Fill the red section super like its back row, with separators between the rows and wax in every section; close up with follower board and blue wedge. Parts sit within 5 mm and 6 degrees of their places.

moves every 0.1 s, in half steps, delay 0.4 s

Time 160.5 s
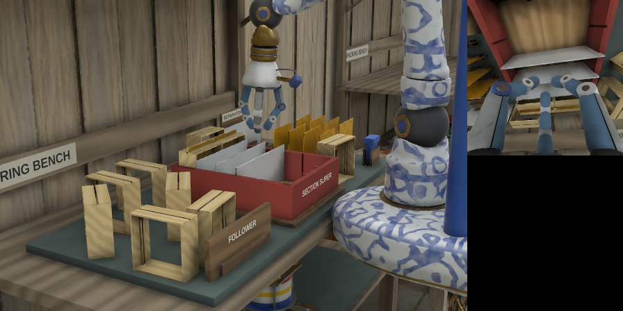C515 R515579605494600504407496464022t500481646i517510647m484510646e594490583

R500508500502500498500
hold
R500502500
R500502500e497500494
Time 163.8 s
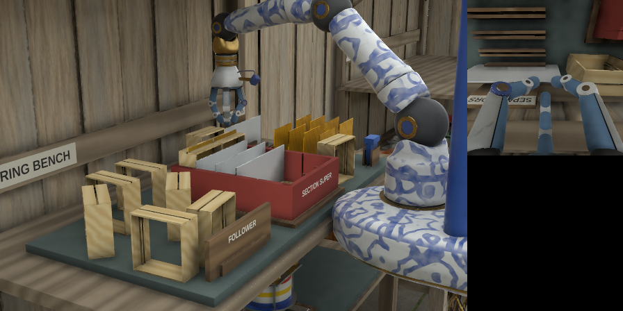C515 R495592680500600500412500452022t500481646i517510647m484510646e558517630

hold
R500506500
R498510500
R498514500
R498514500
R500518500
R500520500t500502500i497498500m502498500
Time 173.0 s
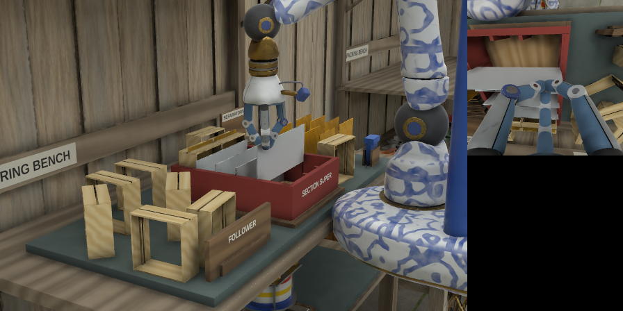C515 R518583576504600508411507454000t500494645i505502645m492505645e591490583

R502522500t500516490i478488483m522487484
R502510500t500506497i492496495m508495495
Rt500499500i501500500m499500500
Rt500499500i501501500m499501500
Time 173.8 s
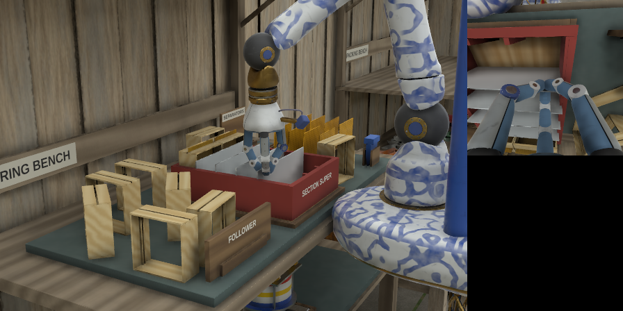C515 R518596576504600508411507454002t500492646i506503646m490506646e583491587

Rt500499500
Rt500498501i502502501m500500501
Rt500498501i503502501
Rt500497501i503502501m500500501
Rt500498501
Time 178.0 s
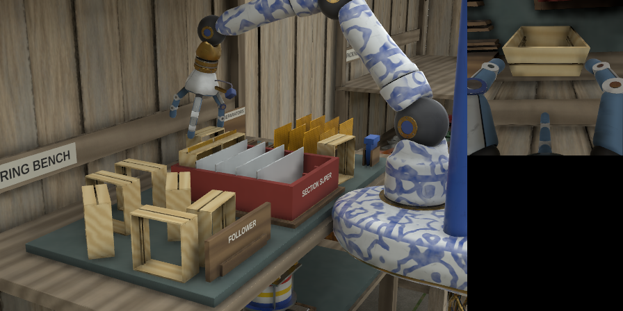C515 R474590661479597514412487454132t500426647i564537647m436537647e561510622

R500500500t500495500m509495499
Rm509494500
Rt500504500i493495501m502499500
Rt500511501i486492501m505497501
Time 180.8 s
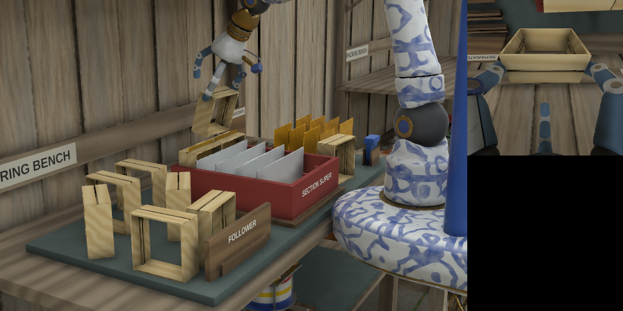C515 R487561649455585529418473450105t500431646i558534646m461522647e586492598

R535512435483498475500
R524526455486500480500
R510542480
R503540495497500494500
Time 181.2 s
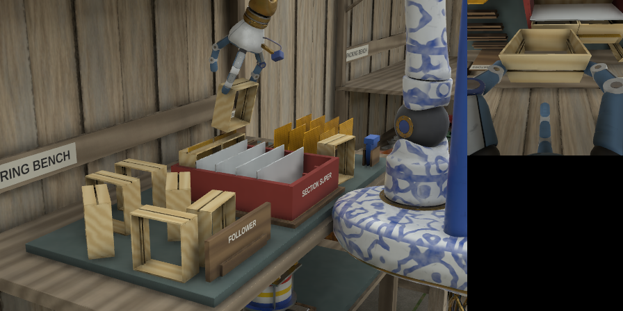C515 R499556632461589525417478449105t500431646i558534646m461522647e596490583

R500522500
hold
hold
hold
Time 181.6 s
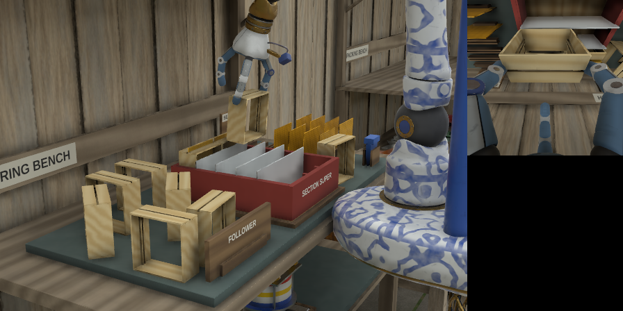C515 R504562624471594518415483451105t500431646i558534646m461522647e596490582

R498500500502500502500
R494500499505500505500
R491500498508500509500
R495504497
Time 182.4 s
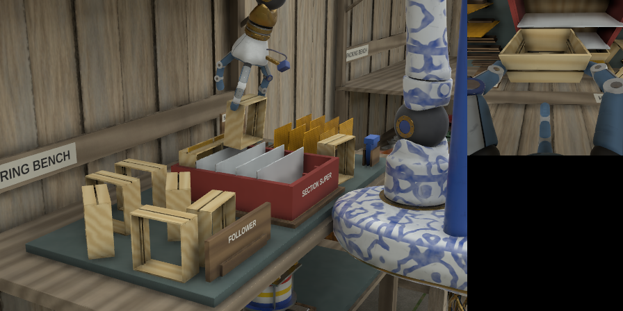C515 R502564624469593521415483450105t500431646i558534646m461522647e596490582

R502506500497500496500
R494508503497500494500
R491508506497500493500
R493508505497500494500
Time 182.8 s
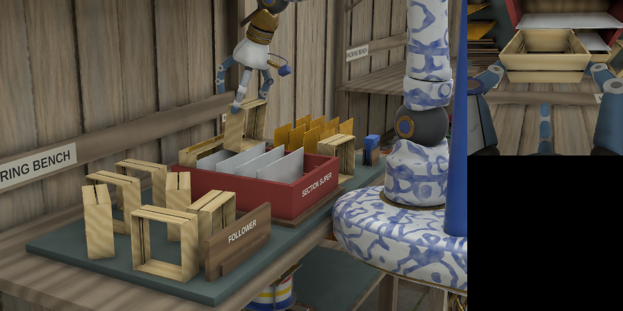C515 R503566623468592522415482451105t500431646i558534646m461522647e597490581

R493506505495500495500
R493508505495500495500
R491508506497500494500
R494510503
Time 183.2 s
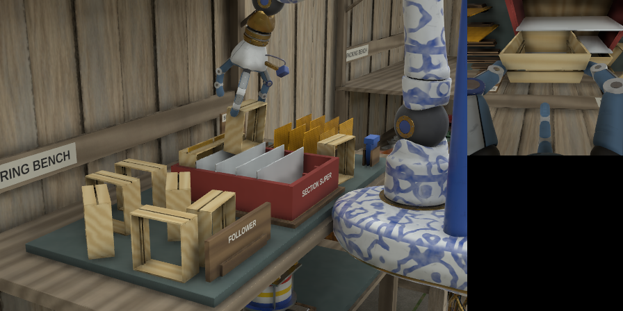C515 R502568624471593521414484451105t500431646i558534646m461522647e595490584

R496510501500500498500
R496510501498500498500
R496510503497500496500
R498508502
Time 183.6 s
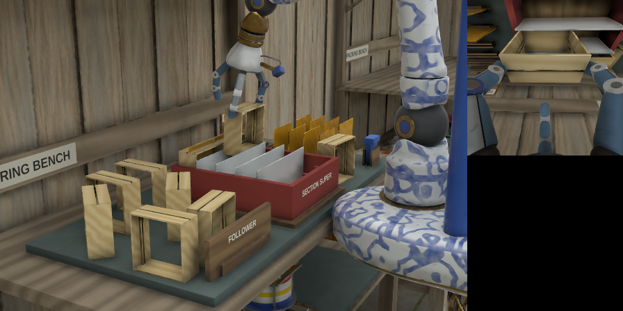C515 R501569625474595518414486451105t500431646i558534646m461522647e592490588

Rt499512501i491486501
Rt499512501
Rt499512501
Rt499511501
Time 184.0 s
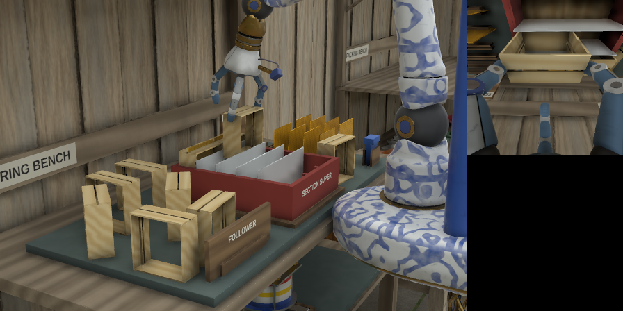C515 R500572625476596517413487452105t500431646i558534646m461522647e590490590

R501508504500500498500t499511501
R501522508499500496500t499511501
R501536508t499511501
R501546506498500498500t499511501
R500550502t499511501
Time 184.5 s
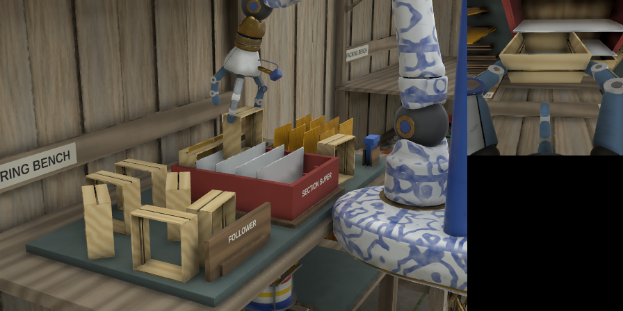C515 R500572625477596517413487452106t500432646i559535646m461522647e589490591

R500554500t499511501
R500548498t499506501i495493501
R500532498t500500501i500500501
R500516500t500499500i501500500m499501500
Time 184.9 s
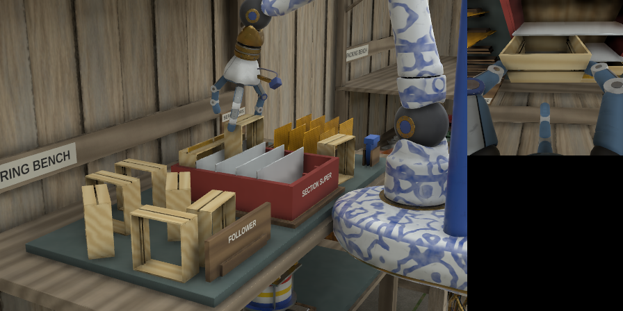C515 R500578626478596516413489452106t500431646i559534646m461522647e587491594

R500506500t500499500i501500500m498501500
Rt500498500i501500500m497502500
Rt500497500i502501500m497502500
Rt500495499i507503500m489506500
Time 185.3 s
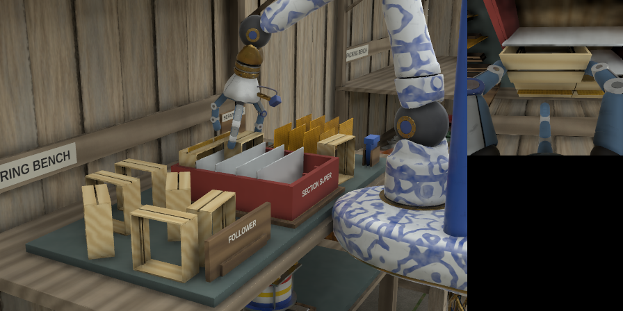C515 R500589626479597515413489452107t500431646i560535646m461522647e584492597

Rt500493500i510505500m480511500
Rt500495500i507504500m479512499
Rt500500501i502501500m486508499
Rt500503501i498499501
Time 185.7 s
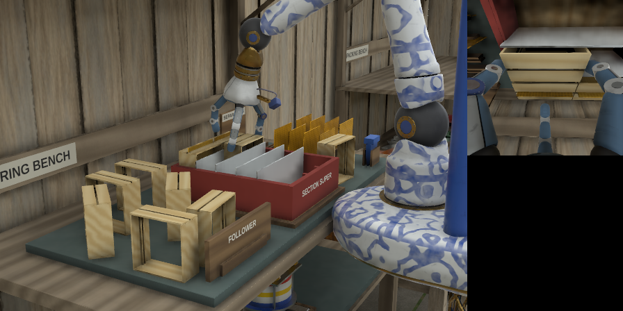C515 R500590626479596515413488452112t500428646i562536646m458524647e584492598

Ri496498500
Rt500502500i496498500
Ri496498500
hold
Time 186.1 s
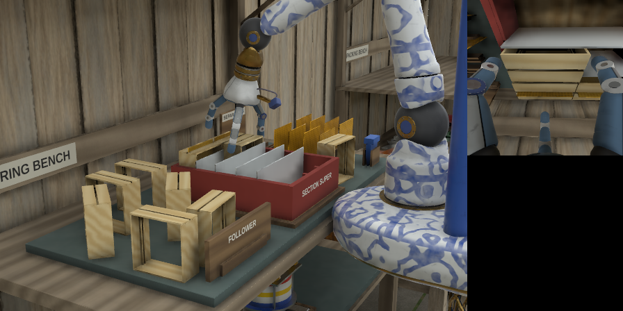C515 R500589626479596515413488452139t500422646i571541646m437536647e584492598

Ri499499500
hold
R500488498t500501500i498498501m503499501
R499466492500496498500i499500500m501500500
R496454478500490498500
R491458461500484500500
R483474440500476500500
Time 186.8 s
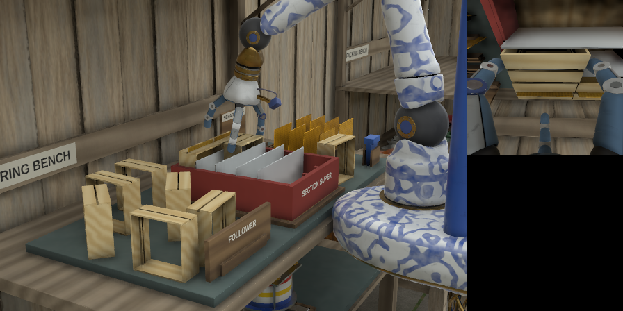C515 R500589626479596515413488452134t500425647i565537647m435537646e584492598

R478486423500468500500
R475496409500464500500
R473500401498464500500
R473500397498462498500e485504507
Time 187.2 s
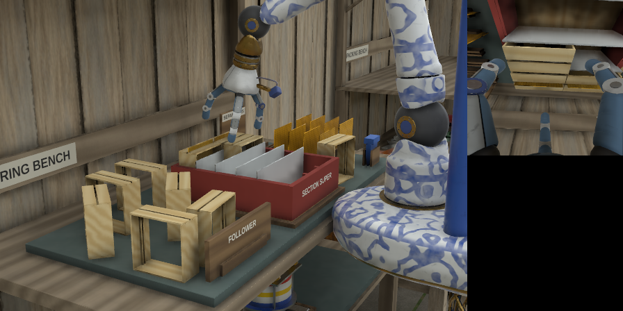C515 R499582622478597514416489446131t500426647i564537647m436537647e586491594

R470500396498462498500
R471500398498462500500
R470502396498460500500
R470500396498460500500
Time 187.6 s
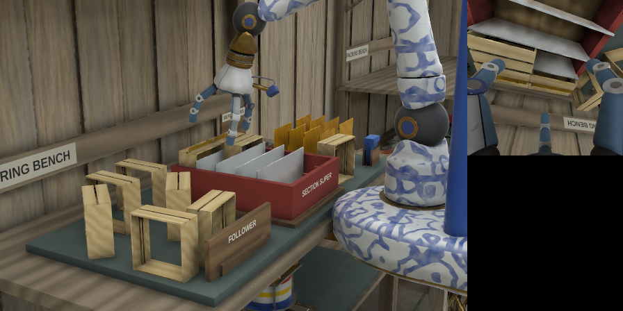C515 R494580604475597509432489428132t500426647i564537647m436537647e585491592

R470500396498462500500
R470500396498462500500
R472500395498462500500
R470500396498460500500
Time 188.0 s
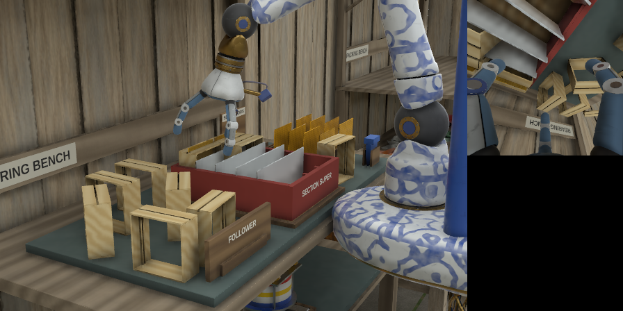C515 R489580584475597502451489413132t500426647i564537647m436537647e580493594

R470502396498462500500
R471502398498462500500
R473500397498462500500
R472500395498462500500
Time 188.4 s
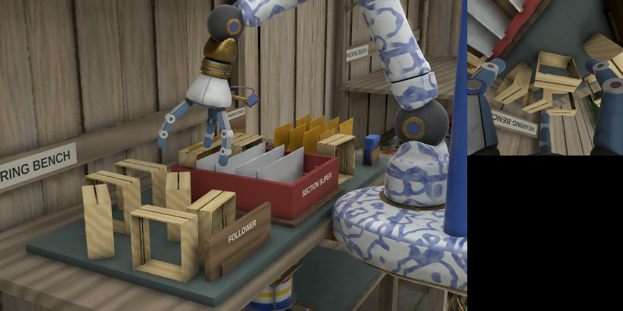C515 R483580562476597494477489403132t500426647i564537647m436537647e569497595

R470500396498462502500
R471500398498462502500
R473500397498462500500
R474504403498464500500
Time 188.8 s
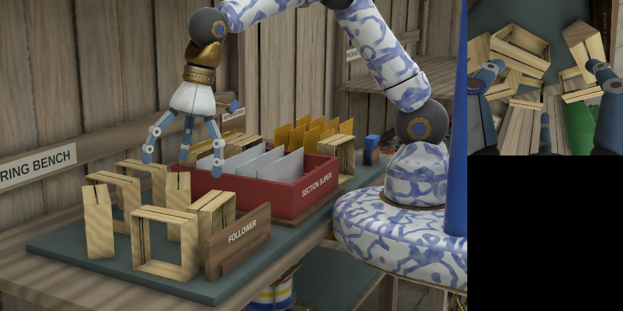C515 R476581537480597487509488401132t500426647i564537647m436537647e554504592

R476510415500468502500
R481520432498478502500
R487532450
R492530469498498500500
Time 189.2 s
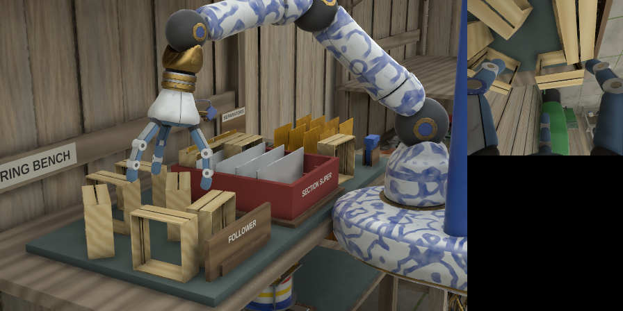C515 R471580515485597481536488408132t500426647i564537647m436537647e540515582

R495514485
hold
R500498502
hold
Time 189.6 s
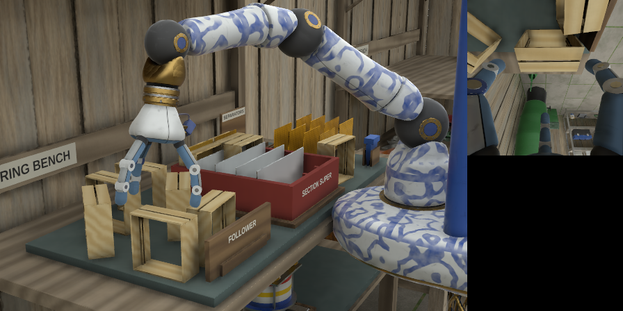C515 R467585500488597478551487415132t500426647i564537647m436537647e533525570

hold
R502504502
R505508503500502502500
R505516503
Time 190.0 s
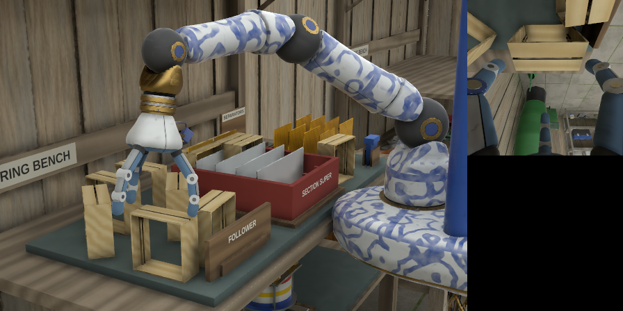C515 R466587498488597478551487415132t500426647i564537647m436537647e532527569

R502520502e494506511
R500522500e491510508
R500516500t500502500i498498500m503498500
R502508500t500508500i493495500m508496500
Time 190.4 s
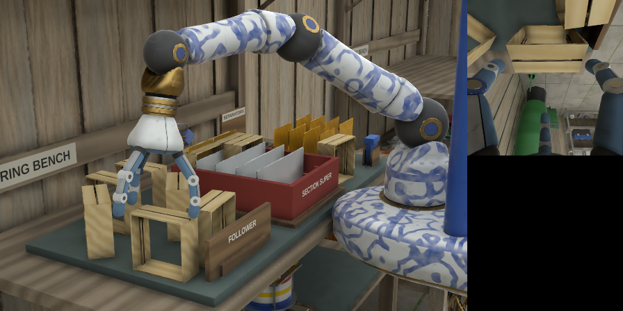C515 R467588499487597478550487415132t500426647i564537647m436537647e533526570

R500504500t500511500i490494500m511494500
Rt500506500i498499500m511494500
Rt500496500i502500500m510494500
Rt500498500i497496501m501499500
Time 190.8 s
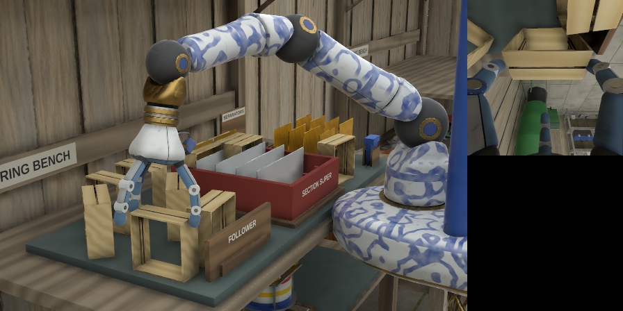C515 R467592499487597478550488414130t500427647i563537647m437536647e532527571

Rt500503501i491493502m503498501
Rt500509502i486491502m507496501
Rt500511501i487491501m509495500
Rt500512501i486488500m510494499
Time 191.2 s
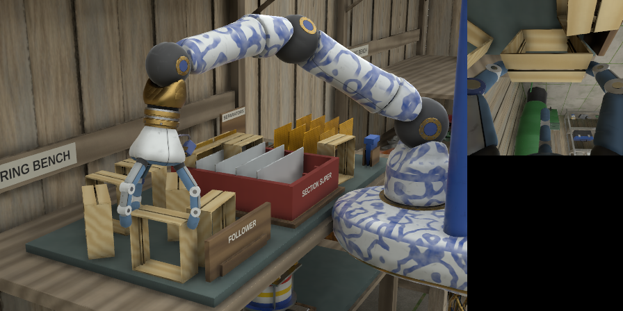C515 R467592499487597478550488414116t500431647i561537646m450529646e531527571

Rt500514500i488487500
Rt500512501i490485501
hold
hold
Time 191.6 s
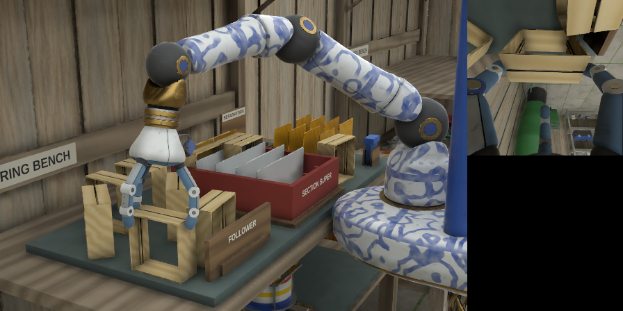C515 R467592499487597478550488414110t500430647i556536647m454526647e531527571

Ri490483501
R500496502
R500474502
R500448500
R502428500
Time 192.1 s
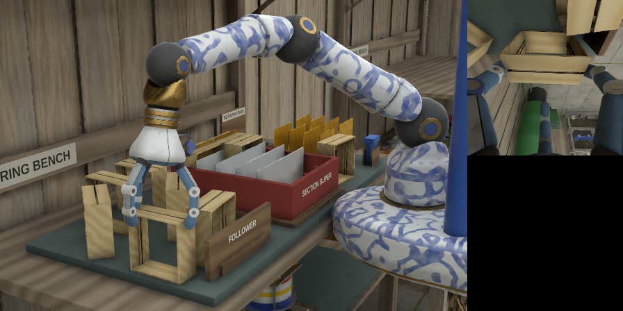C515 R467592499487597478550488414103t500431646i555537646m462522646e531527571

R502420500t499513501i490484501
R509416496505500507500
R517418491511502516500
R522424496512506520500
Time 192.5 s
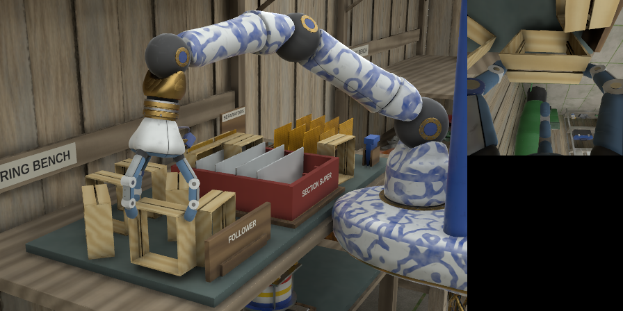C515 R467589499487597478550488414103t500431646i555536646m462522646e532526570

R520436510509510517500
R515458538504522511500t499513501i491483500
R511478559499532506500
R509490572494538503500
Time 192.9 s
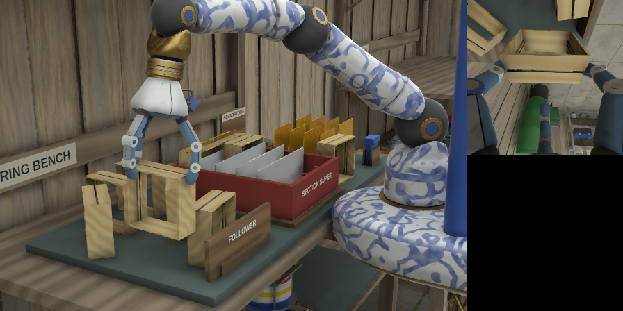C515 R468570498482597482550493414103t500431646i556536646m462522646e537521566

R510496573494538503500
R512496573494538503500t499512501i487484501
R512496573494538503500
R512498575496538503500
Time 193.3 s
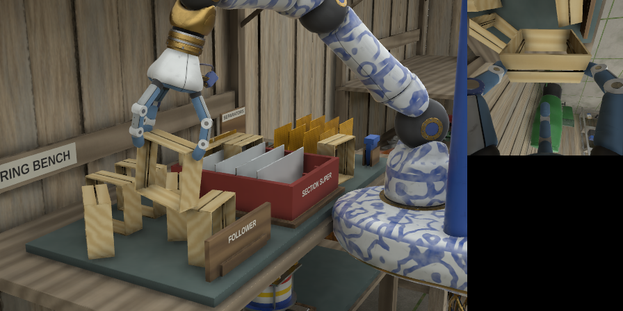C515 R471561505471595489537501407104t500432646i558535646m462522646e545512570

R512498575496538501500
R514498573494538501500
R514498575494538503500
R514498575496538503500
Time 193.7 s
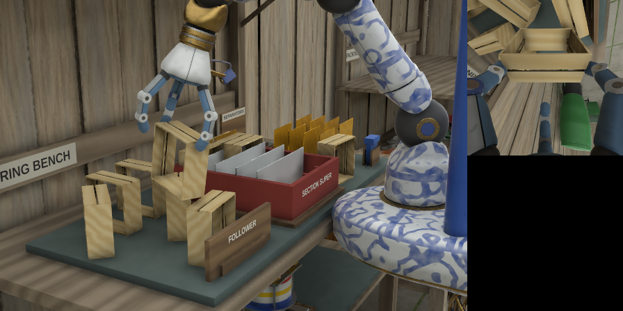C515 R473560520465594493510497401104t500432646i559535646m462522646e555503579

R514498575496538503500
R516500574496538503500
R516500574496538503500
R518500576496540503500
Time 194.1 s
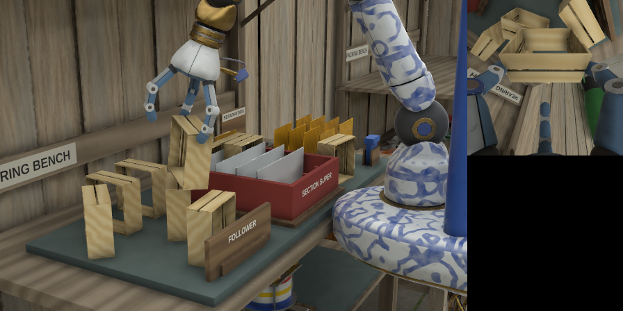C515 R476560536463593500483493402104t500432646i559535646m462522646e565497583

R516500576494538503500
R518500576494538503500
R518500574496538501500
R518500574496538503500
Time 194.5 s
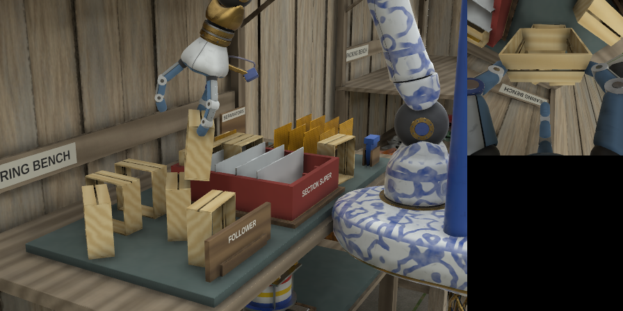C515 R479560552461592507457489411104t500432646i559535646m462522646e575494585

R518500574496538503500
R521502567496534503500
R518502566496528501500
R518506574496518499500
